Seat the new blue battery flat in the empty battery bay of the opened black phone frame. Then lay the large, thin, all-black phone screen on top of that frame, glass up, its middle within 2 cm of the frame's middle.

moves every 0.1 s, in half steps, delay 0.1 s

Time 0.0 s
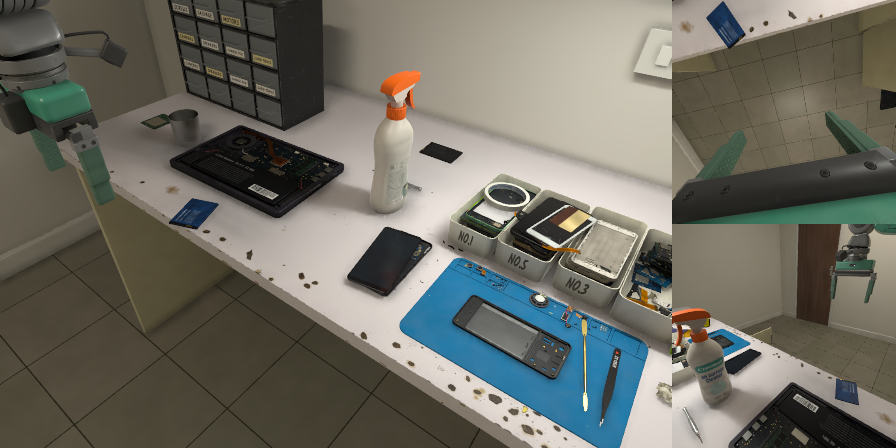C538 R423576368500600500579500439110e345522406

hold
R503500512500498500500
R506500531500494500494
R512500559500490500500
R516500585500484500494
R520500606500480500500e491480527
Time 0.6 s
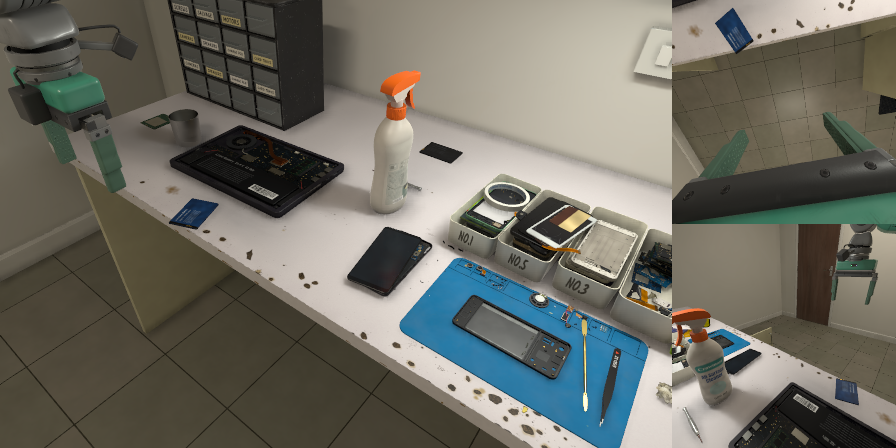C538 R425576375500600500582500442098e345521407

R522500622500478500495
R524498630500478500500
R525500632500476500495
R526498628502478499500e514468521
R525500626502478499500e522462519
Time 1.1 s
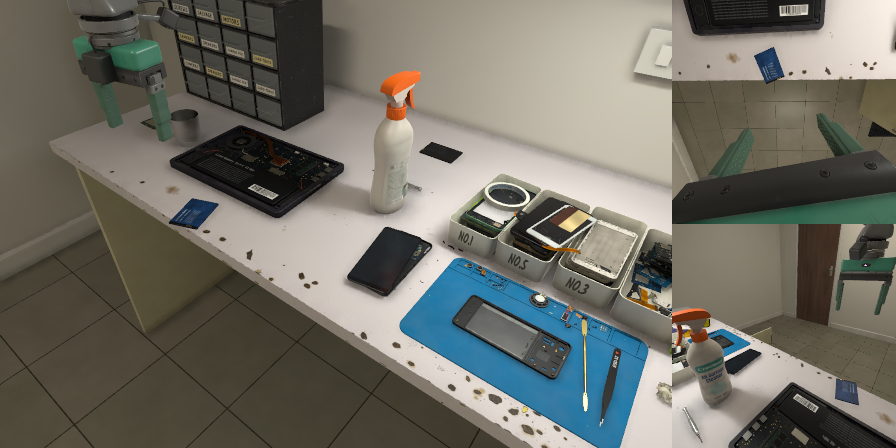C538 R430576406499600499591500459088e344516413

R522498606502480499500
R516498574502486499500
R508500537501494498500
R504500515501498498497
R499502502500498500497
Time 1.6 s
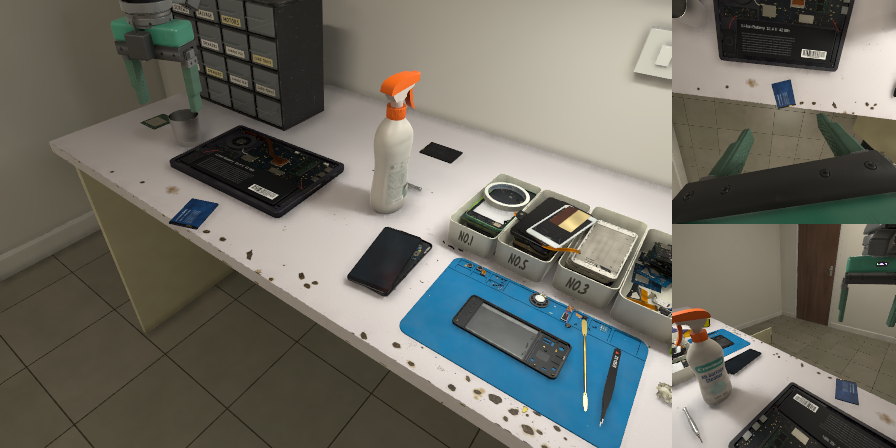C538 R434576425500600500595500470088e349509416

hold
R500500500500500500500
hold
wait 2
R500504500
R500512500e501510502
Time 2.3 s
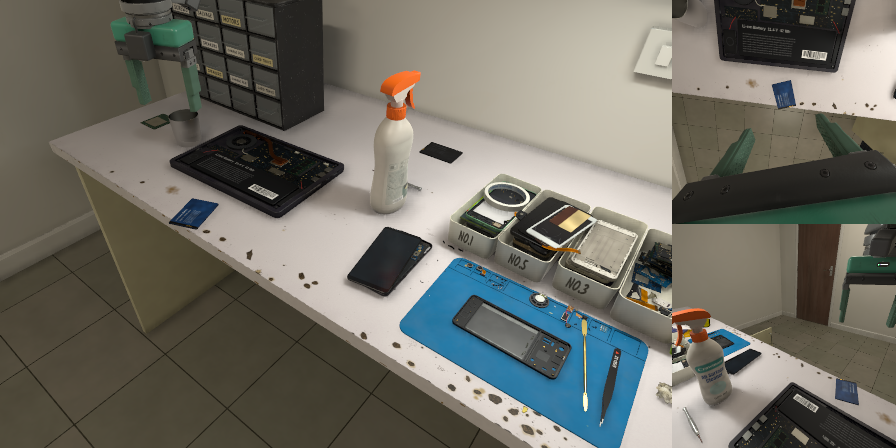C538 R434576426500600500596500471085e348509416

R500526500e501524502
R499538498e500538500
R499548498e501544498
R500554500e501546498
R500552500e501548498
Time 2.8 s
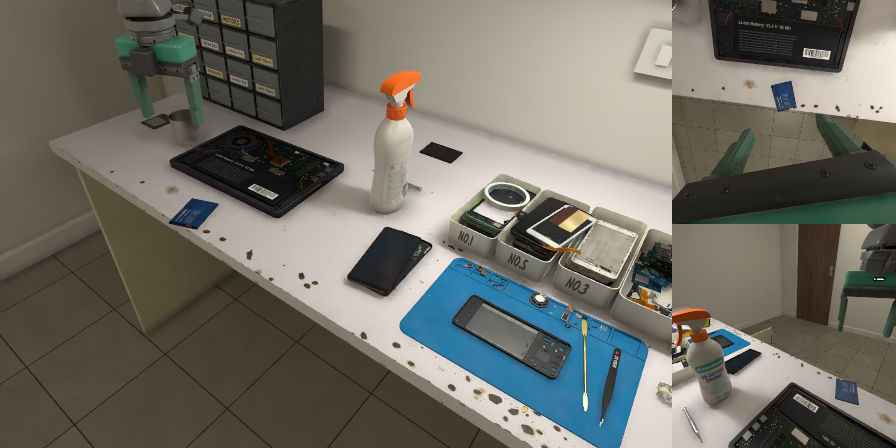C538 R434583425500600500596500471085e348516416

R500548500e501546498
R500542500e500542500
R501540502e501540502
R500540500e501544502
R500544500e500546500
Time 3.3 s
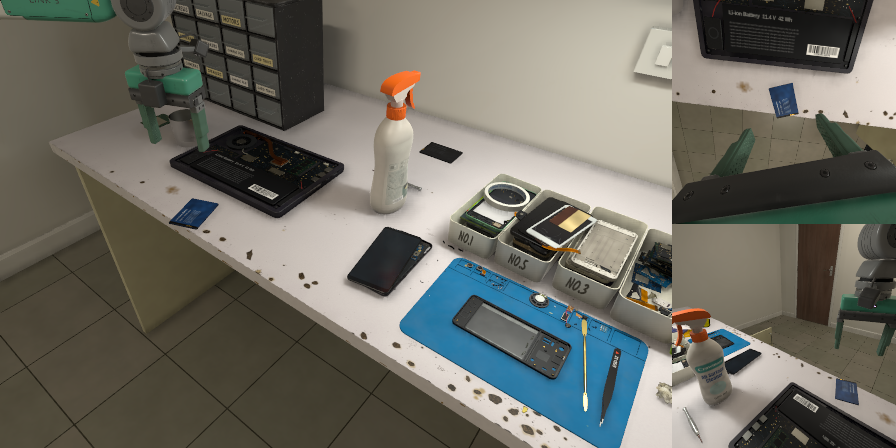C538 R434595426500600500596500471085e349527415

R500546500e500546500
R500546500e500546500
R500544500e500544500
R500542500e500544500
R500544500e500544500
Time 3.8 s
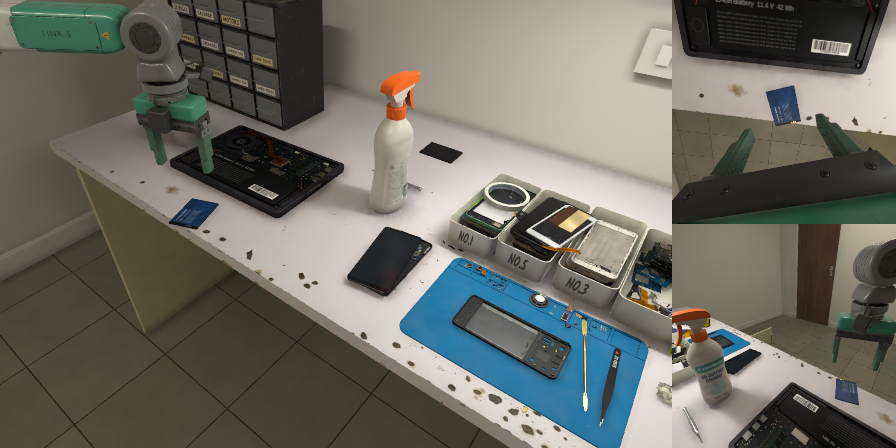C538 R434606425500600500596500471085e349538415

R500544500e500544500
R500542500e500544500
R500538500e499542502
R500528500e499538504
R500514500e499522504
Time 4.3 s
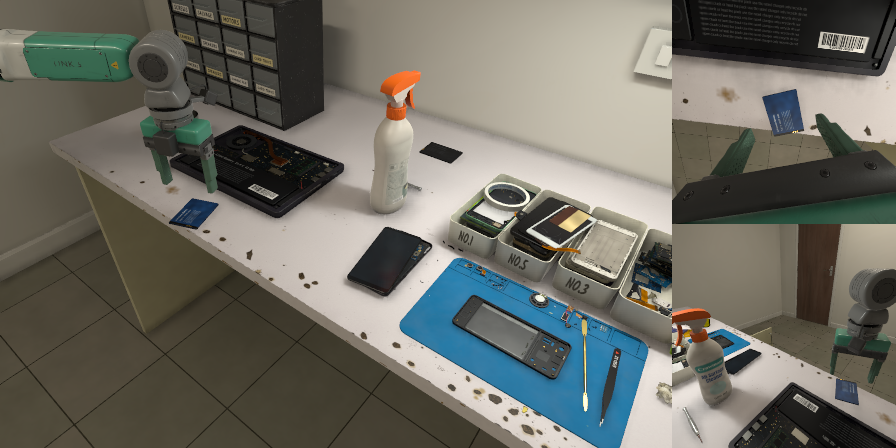C538 R434616425500600500596500471085e349549415

hold
hold
hold
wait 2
R499518498500500500497
R497534497500500500492
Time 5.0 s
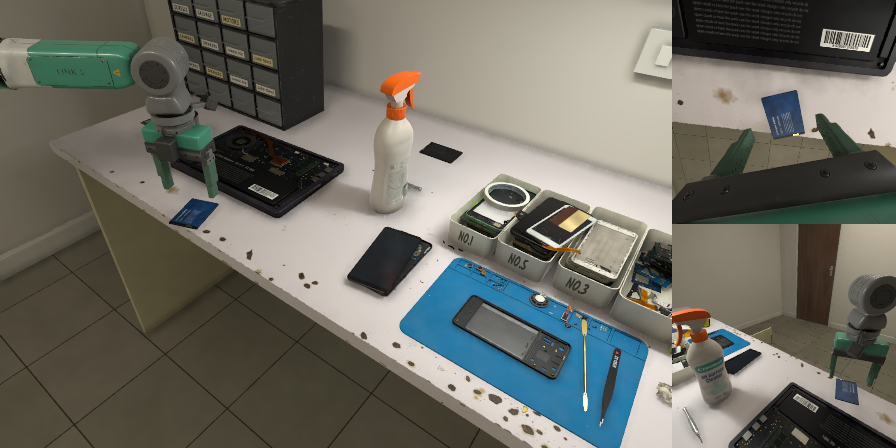C538 R434618425500600500596500471085e348551416

R496548493
R496550493
R499542496
R499532498
R500518500
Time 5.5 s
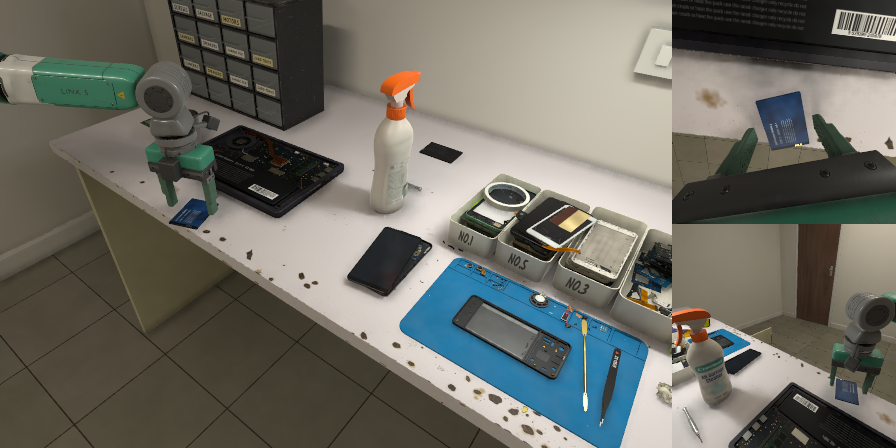C538 R434628424500600500596500471077e349555413

R500510500
hold
hold
R500500500500500500492
hold
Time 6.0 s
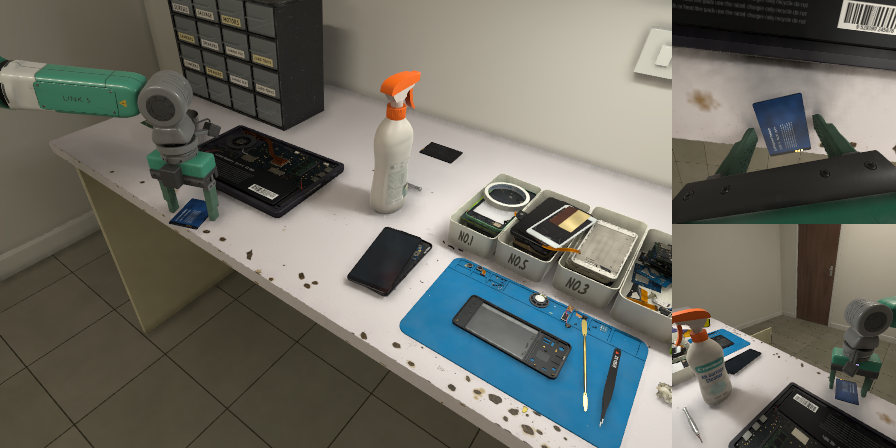C538 R434631424500600500596500471077e349556412

hold
hold
R500500500500500500488
hold
hold
